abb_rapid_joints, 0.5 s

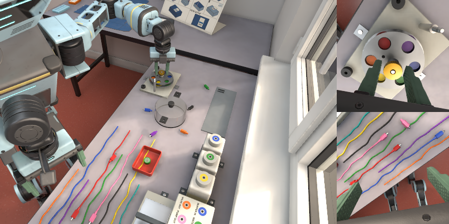R joints 144 10 -88 87 -72 96 -102, 499 9 199, 0 0 -100, 0 -100 0, 110. L joints 117 128 -84 121 94 -86 136, 210 600 68, 0 0 -100, 61 80 0, 38. Torso joints 255. Base. Camera 858 3 732, -48 49 -73, 67 74 6
T_ROB_R: MoveAbsJ [144.4,10.4,-88.1,86.8,-72.4,96.0,-102.3], vmax, fine, tool0;
T_ROB_R: g_MoveTo 110.0;
T_ROB_L: MoveAbsJ [116.8,128.2,-83.6,121.0,94.4,-86.3,135.6], vmax, fine, tool0;
T_ROB_L: g_MoveTo 37.8;
Set_torso [254.9];
Set_base [0.0,0.0,0.0];

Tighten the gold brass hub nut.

T_ROB_R: MoveAbsJ [144.5,10.4,-88.0,86.8,-72.3,96.1,-102.3], vmax, fine, tool0;
T_ROB_L: MoveAbsJ [116.0,128.4,-83.0,121.0,94.8,-85.7,130.7], vmax, fine, tool0;
T_ROB_L: g_MoveTo 0.0;
Set_torso [253.7];
Set_base [-0.1,0.1,0.0];
